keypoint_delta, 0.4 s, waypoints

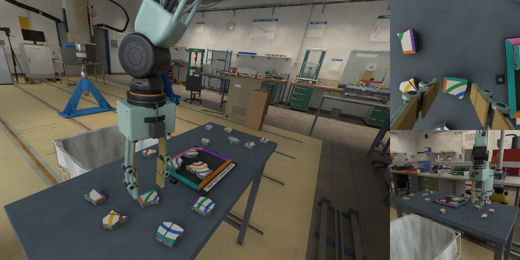R -103 347 417, 0 100 0, 77 0 64, 69. Camera 1258, 4 37 93, 100 -9 0

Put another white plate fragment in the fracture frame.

R503525500499500499499501499
